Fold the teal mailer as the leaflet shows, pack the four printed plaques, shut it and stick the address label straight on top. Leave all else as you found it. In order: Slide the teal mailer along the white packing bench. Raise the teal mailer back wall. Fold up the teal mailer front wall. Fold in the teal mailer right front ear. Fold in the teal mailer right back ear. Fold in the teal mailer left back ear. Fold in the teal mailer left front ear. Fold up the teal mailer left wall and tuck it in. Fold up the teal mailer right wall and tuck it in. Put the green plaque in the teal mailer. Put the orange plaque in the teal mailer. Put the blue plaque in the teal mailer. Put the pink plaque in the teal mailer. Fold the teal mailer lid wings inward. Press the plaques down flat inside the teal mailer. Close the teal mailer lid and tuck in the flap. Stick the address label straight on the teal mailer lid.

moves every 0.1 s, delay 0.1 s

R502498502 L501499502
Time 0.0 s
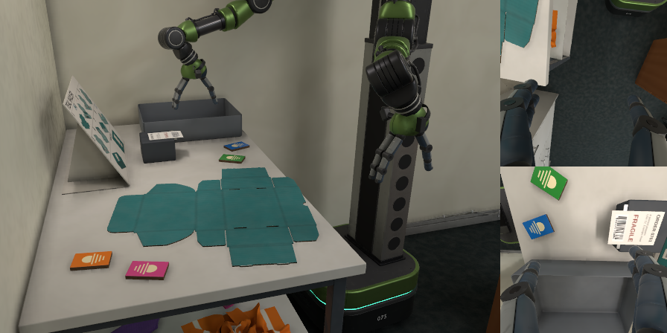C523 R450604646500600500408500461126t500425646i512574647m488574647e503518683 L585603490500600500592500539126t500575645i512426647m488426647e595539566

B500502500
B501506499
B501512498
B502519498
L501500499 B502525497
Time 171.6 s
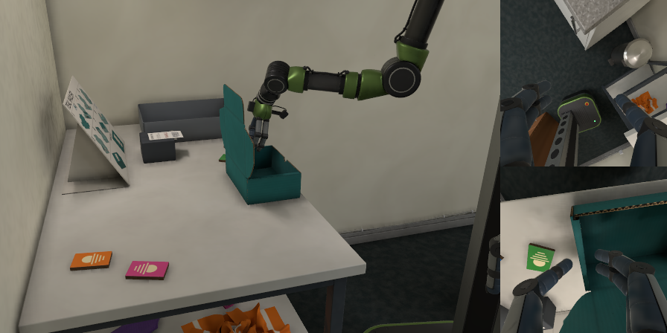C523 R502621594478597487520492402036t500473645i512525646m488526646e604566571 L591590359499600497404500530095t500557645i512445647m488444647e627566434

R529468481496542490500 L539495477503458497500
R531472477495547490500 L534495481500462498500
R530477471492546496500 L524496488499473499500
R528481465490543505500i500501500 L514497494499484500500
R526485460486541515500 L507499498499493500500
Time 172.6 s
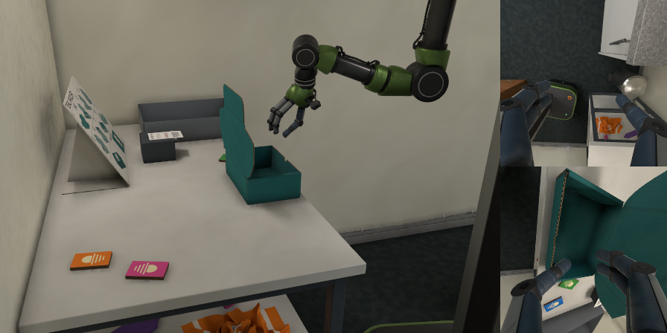C523 R521604568448584487429449451036t500473645i512526646m488526646e622569567 L604589351502600501402502479095t500557645i512445647m488444647e630566434

R511494479477529505500 L500499501
R512494479476530502500
R511493479476530500500
R512494479476530498500
R511494479478528496500
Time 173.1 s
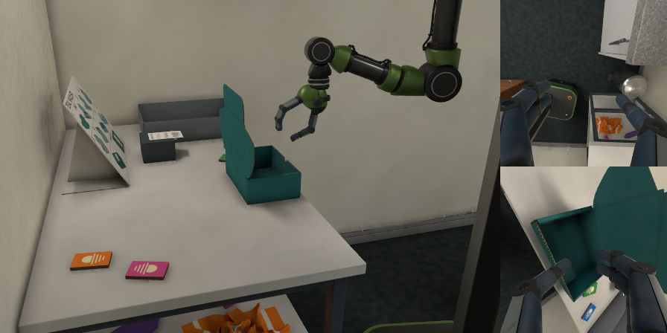C523 R525602558438577486422438505036t500473645i512526646m488526646e630568567 L604589351502600500402502479095t500557645i512445647m488444647e630566434

R511494479480526493500
R510493479481524491500
R510493478482524490500
R510492477484524488500
R511492476487522487500
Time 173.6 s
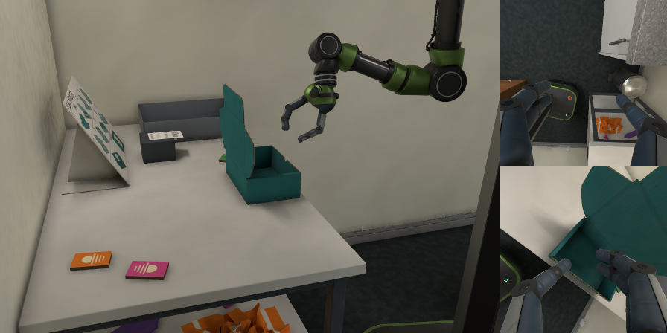C523 R530599548443581487426456550036t500473645i512526646m488526646e632568567 L604589351502600500402502479095t500557645i512445647m488444647e630566434

R508494483492515490500
hold
R502499498498502498500
hold
hold
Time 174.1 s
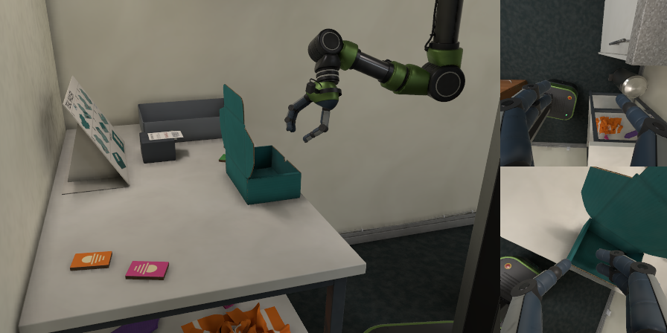C523 R532598544449585488430466563036t500473645i512526646m488526646e631568568 L604589351502600500402502479095t500557645i512445647m488444647e630566434

hold
hold
hold
R501499502
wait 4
B502498494
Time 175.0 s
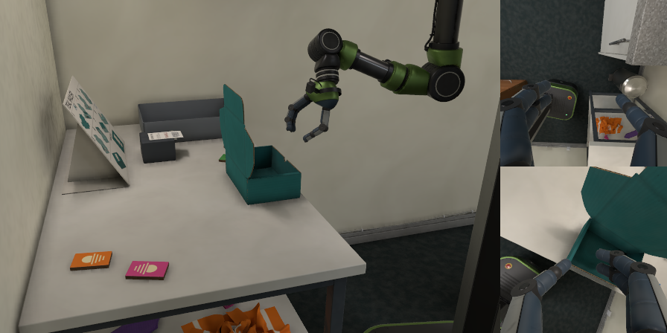C523 R532598544449585488430466563036t500473645i512526646m488526646e631568567 L604589351502600500402502479095t500557645i512445647m488444647e630566434

B506495484
B511492472
R499501503 B515489461
B518486450
B521483442
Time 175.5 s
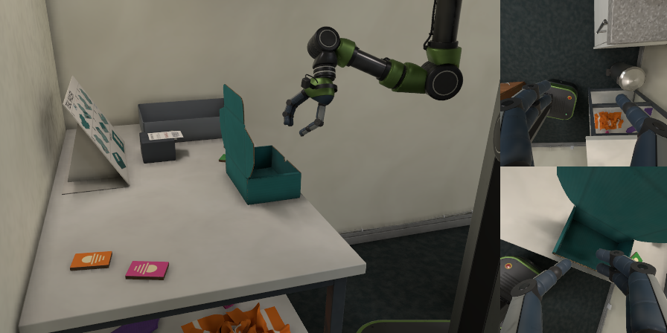C523 R530598562448585495438466571036t500473645i512526646m488526646e631568574 L579589362502600500400502491095t500557645i512445647m488444647e614566441

B523481435
B525479429
B526478424
B527477422
B527477422
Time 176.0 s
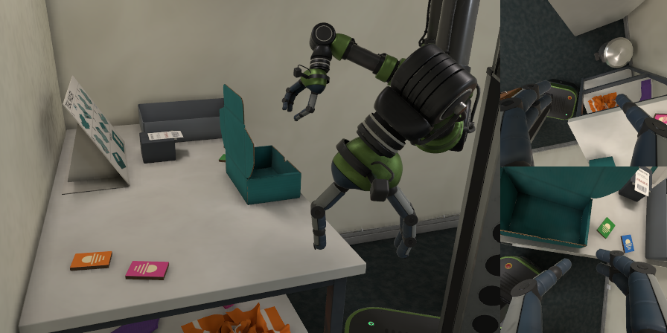C523 R533598604448585509459466585036t500473645i512526646m488526646e634568588 L527589398502600500402502518095t500557645i512445647m488444647e582566465

B527477424
B526478428
B524480433
B521483439
B518485448
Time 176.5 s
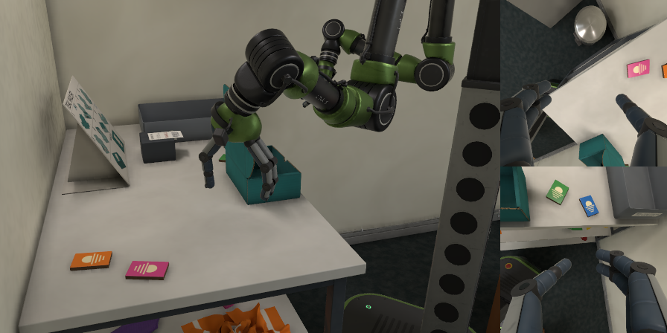C523 R548598643452585522483467593036t500473645i512526646m488526646e641568600 L487589446502600499410503543095t500557645i512445647m488444647e558566495

B515488458
B512491468
B508495479
B503498491
hold
